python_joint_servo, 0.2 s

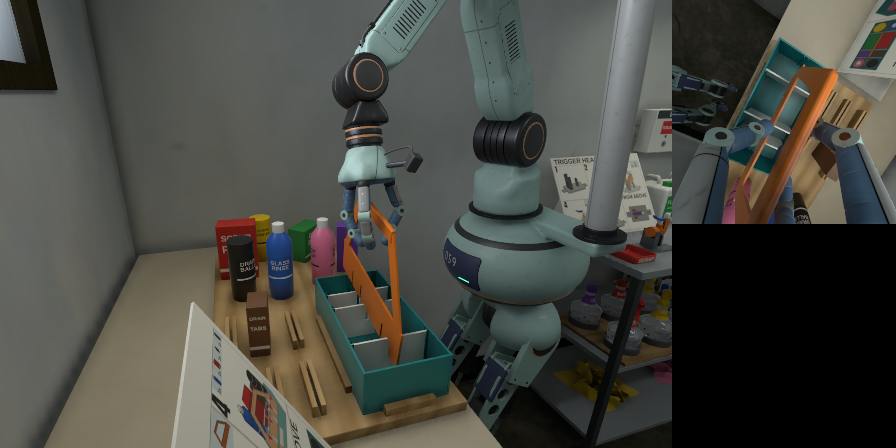R joints -17 14 116 20 42 3, 395 193 227, -1 27 -96, 100 -1 -1, 29, tips 0 -22 147, 19 11 146, -19 11 146. Torso joints 303. Base. Camera 616 726 455, -27 -90 -33, -96 29 0
arm.servo_j([-0.305, 0.252, 2.020, 0.350, 0.731, 0.054])
arm.gripper.move(0.029)
arm.move_thumb(0.000, -0.022, 0.147)
arm.move_index(0.019, 0.011, 0.146)
arm.move_middle(-0.019, 0.011, 0.146)
torso.move(0.303)
base.move(0.000, 0.000, 0.000)

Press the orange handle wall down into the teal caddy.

arm.servo_j([-0.331, 0.238, 1.990, 0.268, 0.771, 0.148])
arm.move_thumb(0.000, -0.023, 0.147)
arm.move_middle(-0.019, 0.012, 0.146)
